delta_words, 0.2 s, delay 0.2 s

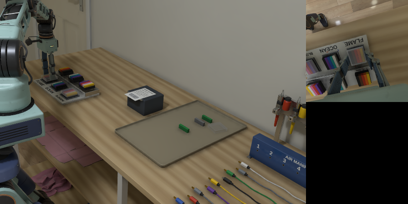R -463 723 1681, 0 100 0, -64 0 77, 55. Base. Camera 1533, 3 45 89, 100 -6 0

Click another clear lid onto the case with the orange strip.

R down 2 close 8 B500500500
